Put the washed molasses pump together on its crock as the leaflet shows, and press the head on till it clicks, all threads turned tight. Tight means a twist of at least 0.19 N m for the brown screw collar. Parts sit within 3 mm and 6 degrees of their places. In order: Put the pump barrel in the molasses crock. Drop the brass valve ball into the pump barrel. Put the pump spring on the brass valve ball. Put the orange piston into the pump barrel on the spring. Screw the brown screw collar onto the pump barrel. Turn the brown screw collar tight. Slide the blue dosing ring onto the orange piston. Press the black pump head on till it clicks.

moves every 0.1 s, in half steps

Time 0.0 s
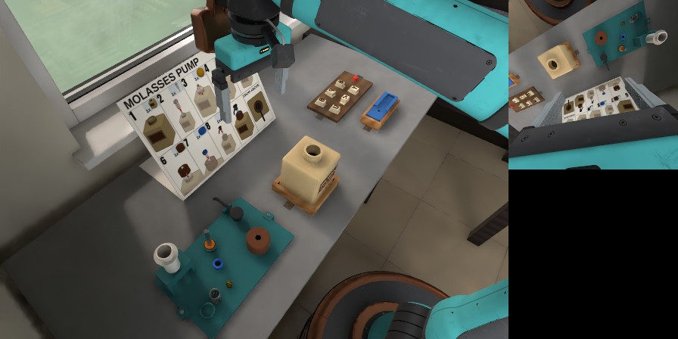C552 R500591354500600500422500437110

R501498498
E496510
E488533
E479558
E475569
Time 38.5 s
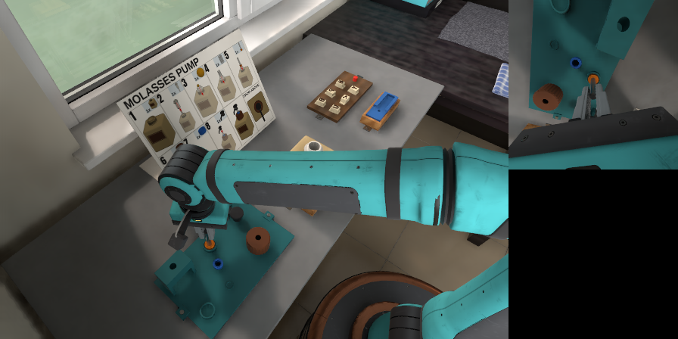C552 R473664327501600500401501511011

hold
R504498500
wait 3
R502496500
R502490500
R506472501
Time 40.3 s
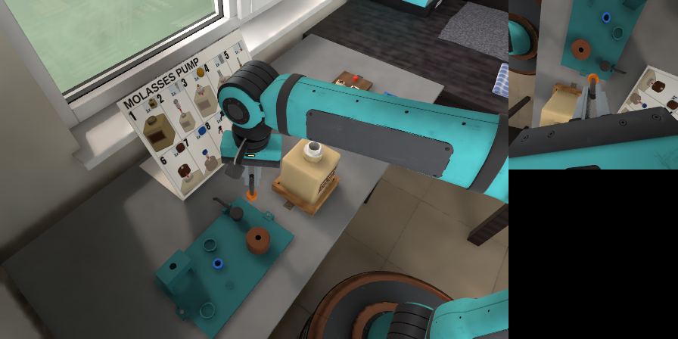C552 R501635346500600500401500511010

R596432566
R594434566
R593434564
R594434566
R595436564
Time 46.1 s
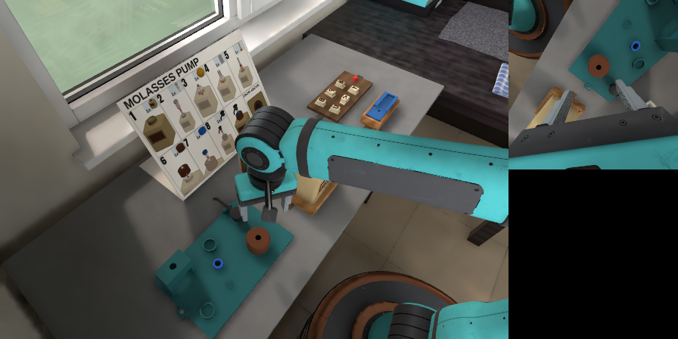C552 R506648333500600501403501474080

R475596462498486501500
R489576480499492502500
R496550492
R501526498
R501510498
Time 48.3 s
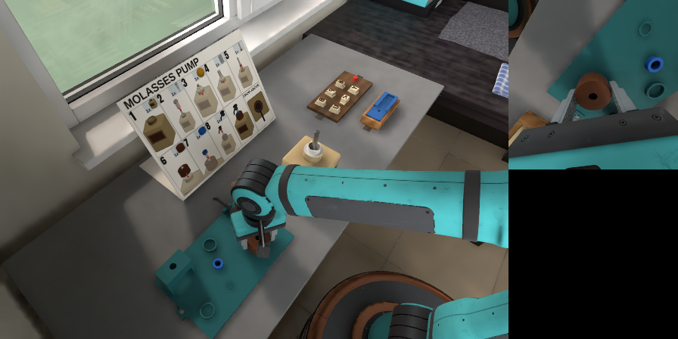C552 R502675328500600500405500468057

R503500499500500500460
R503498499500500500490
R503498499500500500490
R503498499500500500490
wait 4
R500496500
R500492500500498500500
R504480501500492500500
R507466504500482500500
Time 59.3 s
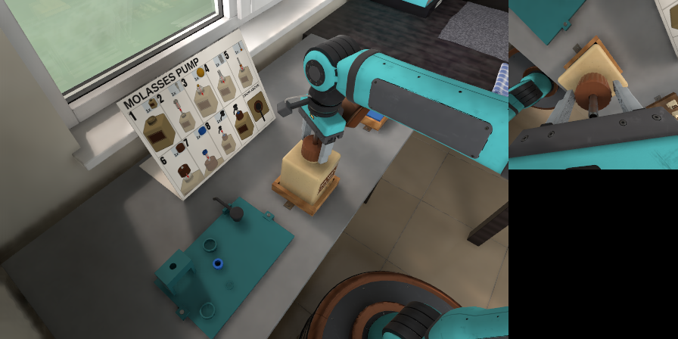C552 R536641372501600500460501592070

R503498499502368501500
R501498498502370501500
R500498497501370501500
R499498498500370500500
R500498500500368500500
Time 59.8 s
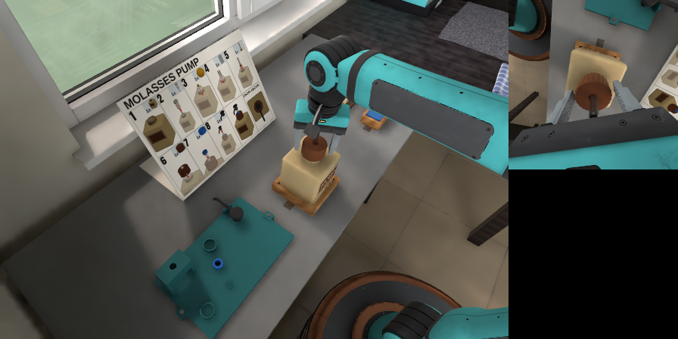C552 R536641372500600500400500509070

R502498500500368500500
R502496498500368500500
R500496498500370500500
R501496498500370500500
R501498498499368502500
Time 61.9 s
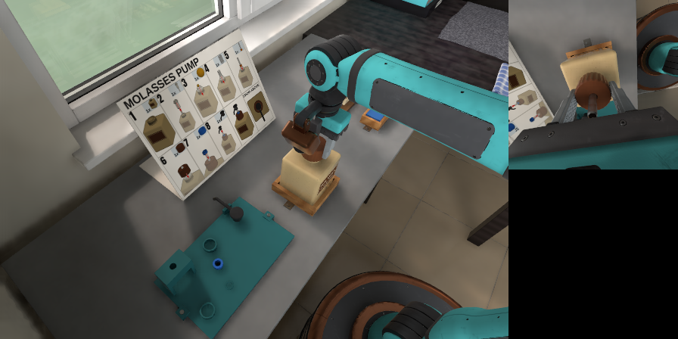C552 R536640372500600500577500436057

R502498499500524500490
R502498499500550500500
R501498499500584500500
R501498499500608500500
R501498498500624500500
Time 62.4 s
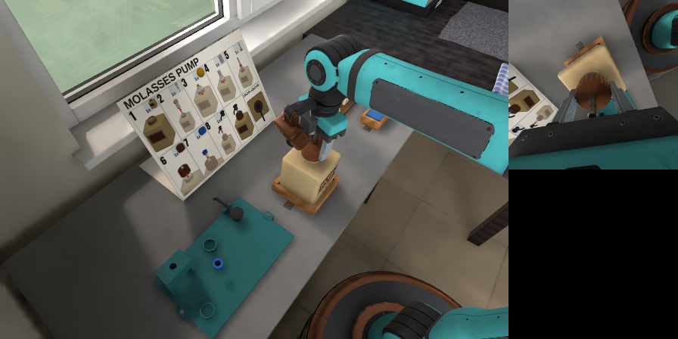C552 R536640372500600500544500410057

R501498498500630500500
R501498498500632500500
R502498498500632500500
R502498498500630500500
R502498499500630500500
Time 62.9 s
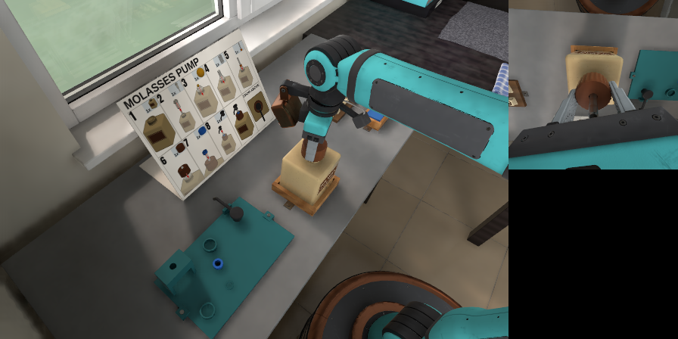C552 R536641372500600500460500408057

R502498499500632500500
R502498499500632500500
R501498498500632500500
R501498498500630500500
R502498499500632500500
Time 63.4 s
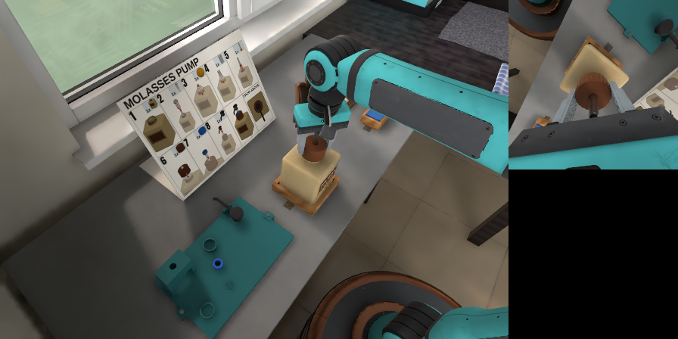C552 R536641372500600500402500482057

R502498498500632500500
R502498498500632500500
R501498497500630500500
R502498499500630500500
R502498499500632500500
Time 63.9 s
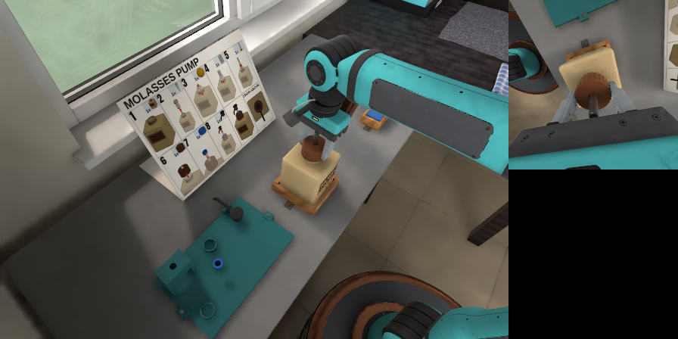C552 R536641372500600500430500571057

R501498498500632500500
R501498498500632500500
R502498499500632500500
R502498498500626500500
R502498498500598500500
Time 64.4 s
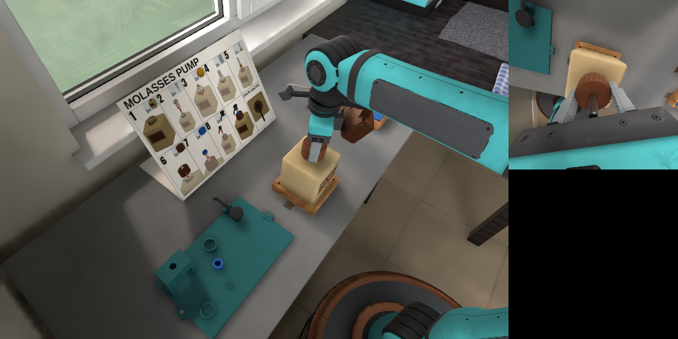C552 R536641372500600500529500596057

R501498498500566500500
R502498499500534500500
hold
hold
hold
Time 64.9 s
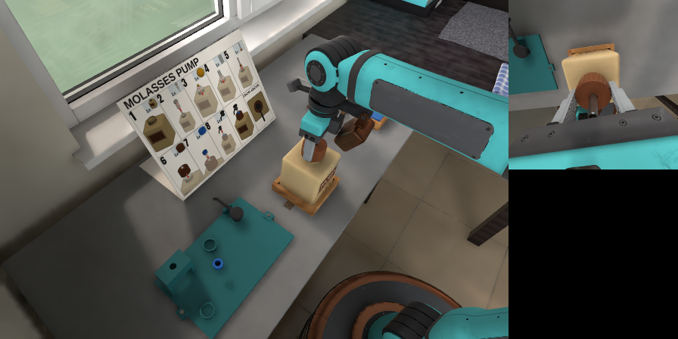C552 R536641372500600500556500583057

R502498499500500500513
hold
hold
hold
R501498497500496500500
R501498497500476500500
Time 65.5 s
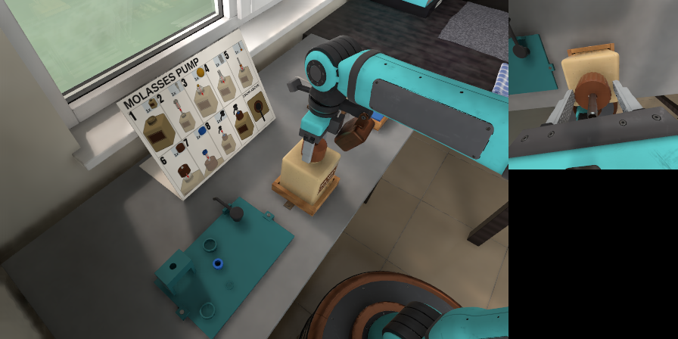C552 R536641372500600500555500583070

R502498499500450500500
R502498499500416500500
R502498499500392500500
R501498497502376499500
R500498498502370500500
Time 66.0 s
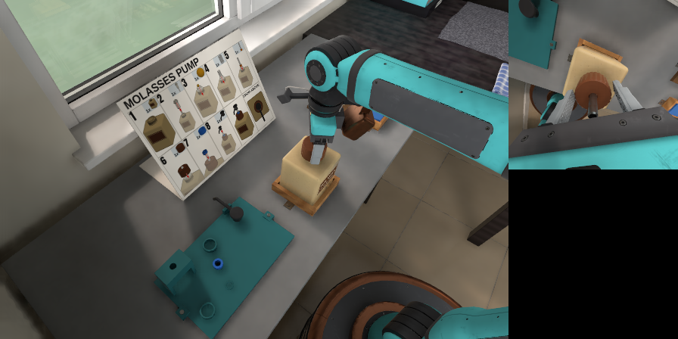C552 R536641372500600500499500600070

R500498498502368500500
R500498500500368500500
R502498501500368500500
R501498498500368500500
R501498499500370500500
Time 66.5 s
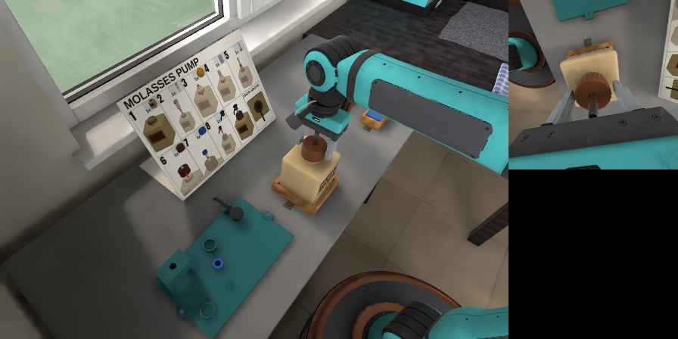C552 R536641372500600500416500554070

R501498497500370500500
R501498497500370500500
R500498498500368502500
R500498498500368502500
R500498498500368502500
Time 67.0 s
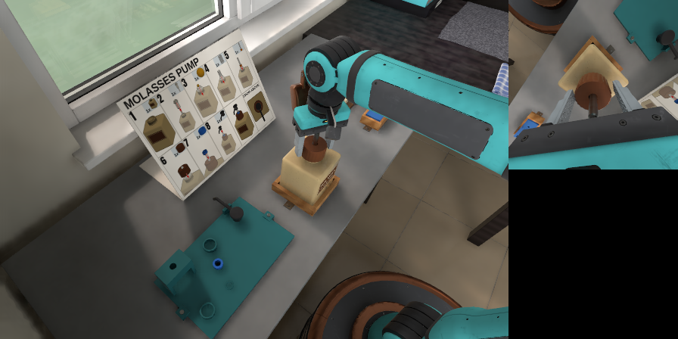C552 R536641372500600500408500461070

R503498499500370500500
R501498498500370500500
R501498499500368500500
R502498499500368500500
R502498499500368500500
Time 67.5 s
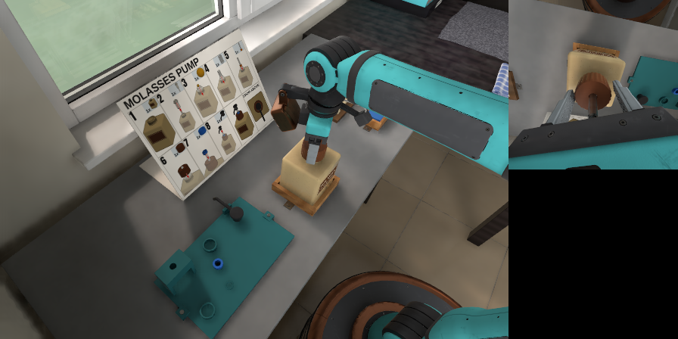C552 R536641372500600500481500402070

R502498498500370500500
R500498498500370500500
R500498498500374500500
R501498498500400500500
R501498498500434500500
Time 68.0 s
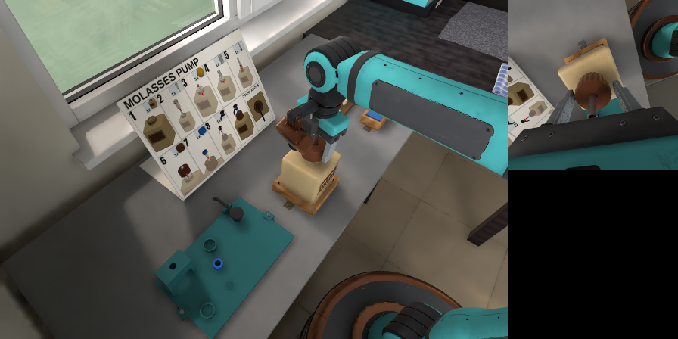C552 R536641372500600500562500421070

R501498499500468500500
hold
hold
R502498499500500500460
R502498499500500500460
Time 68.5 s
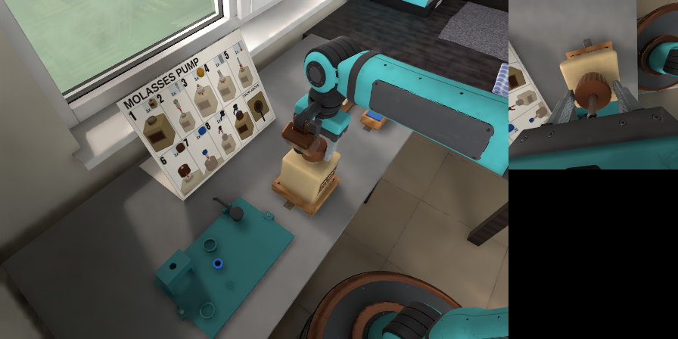C552 R536641372500600500577500436064

R502498499500500500460
R502498499500500500490
R502498499500504500490
R502498499500524500490
R502498499500550500500
R501498499500584500500
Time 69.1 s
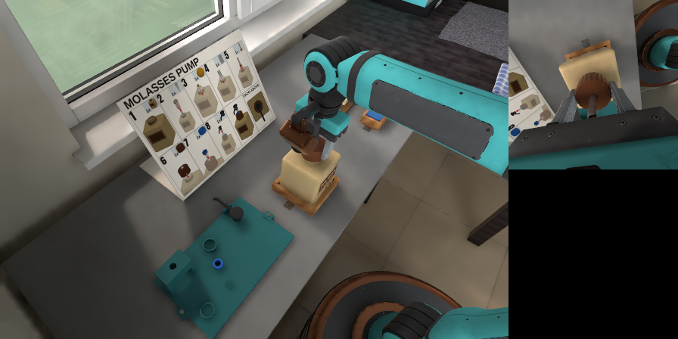C552 R536641372500600500572500431057

R501498499500608500500
R501498498500624500500
R501498498500630500500
R502498499500630500500
R502498498500630500500
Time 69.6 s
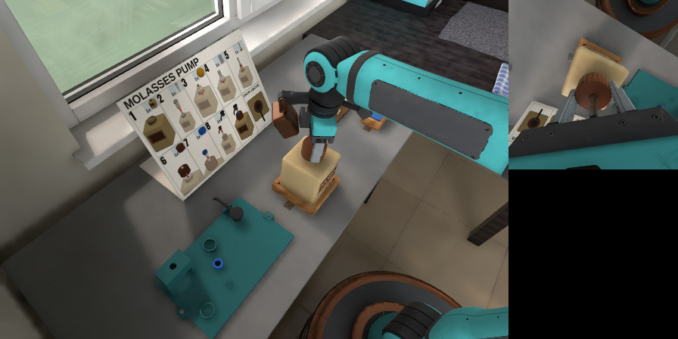C552 R536641372500600500488500401057

R502498498500632500500
R501498497500632500500
R502498499500632500500
R502498499500630500500
R501498498500632500500
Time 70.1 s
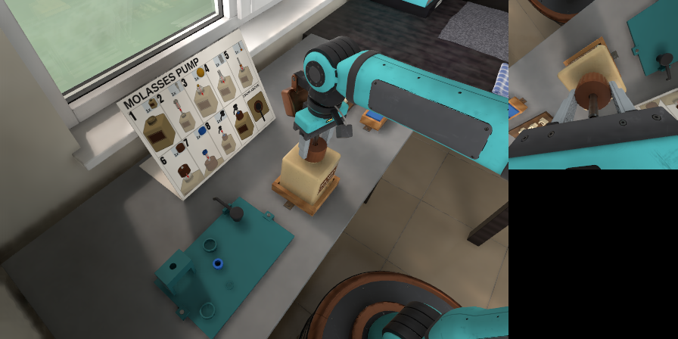C552 R536641372500600500411500454057

R501498498500632500500
R502498499500632500500
R502498498500630500500
R502498498500630500500
R501498497500632500500
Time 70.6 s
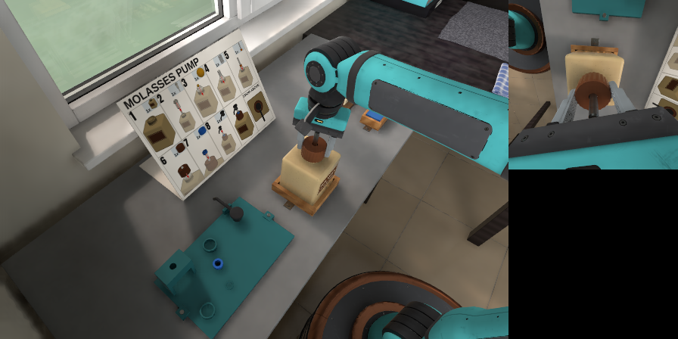C552 R536641372500600500408500539057

R502498499500632500500
R502498499500632500500
R501498498500632500500
R501498498500632500500
R501498498500632500500
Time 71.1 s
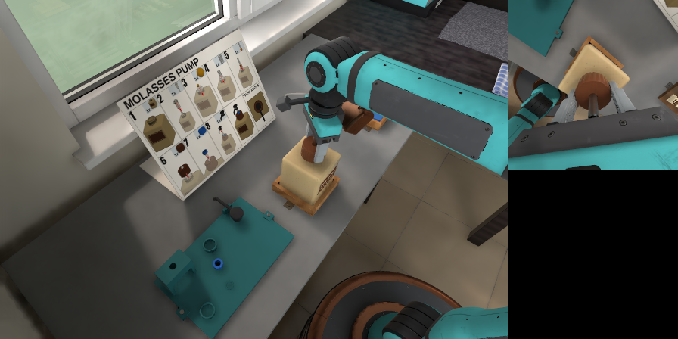C552 R536642372500600500491500600057

R502498498500626500500
R502498498500598500500
R501498498500566500500
hold
R502498499500514500500
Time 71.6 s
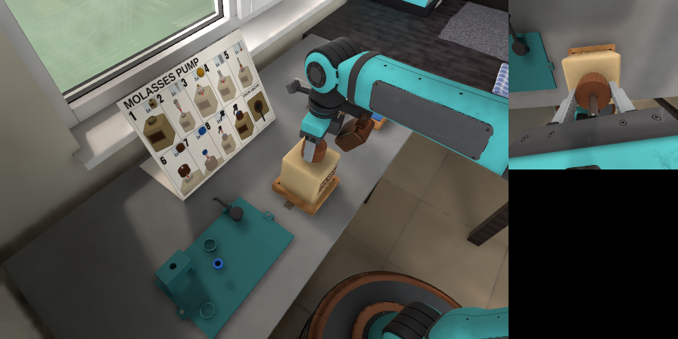C552 R536642372500600500554500584057

hold
hold
hold
R502498499500500500513
hold
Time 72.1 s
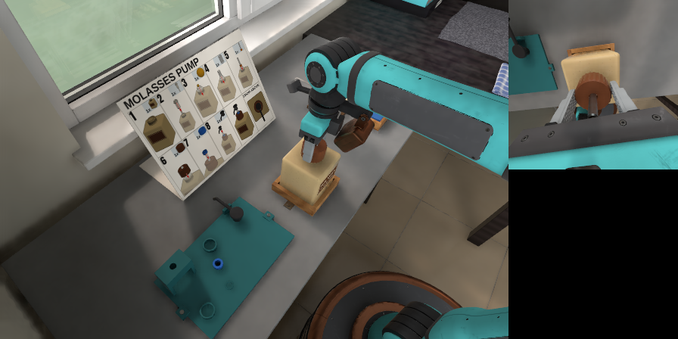C552 R536642372500600500556500583070

hold
hold
R501498497500486500500
R501498497500462500500
R502498499500430500500
R502498499500398500500
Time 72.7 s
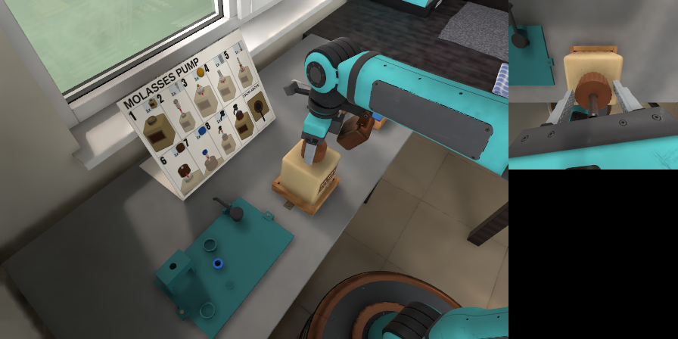C552 R536642372500600500545500589070

R502498499502378499500
R500498500502366500500
R500498498502364500500
R500498498500362500500
R501498498500362500500
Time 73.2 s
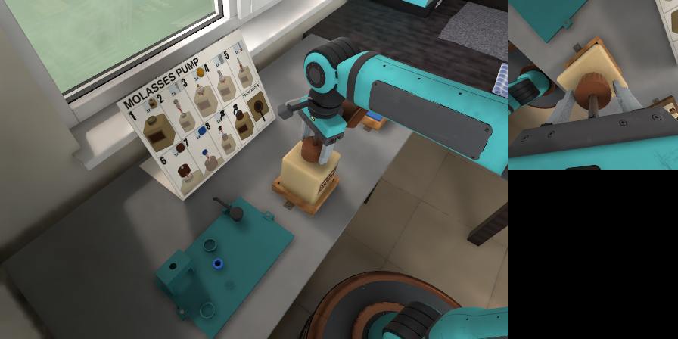C552 R536642372500600500447500585070

R501498498500362500500
R501498499500364500500
R502498499500364500500
R500498500500362500500
R500498498500362502500
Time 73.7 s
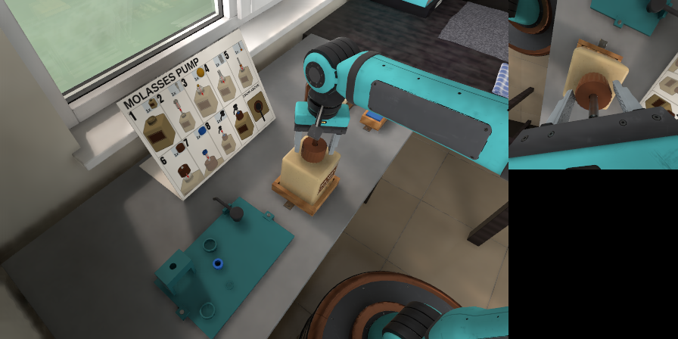C552 R536642372501600500400501500070

R500498498500362502500
R500498498500364502500
R501498498500364500500
R501498498500364500500
R501498499500362500500
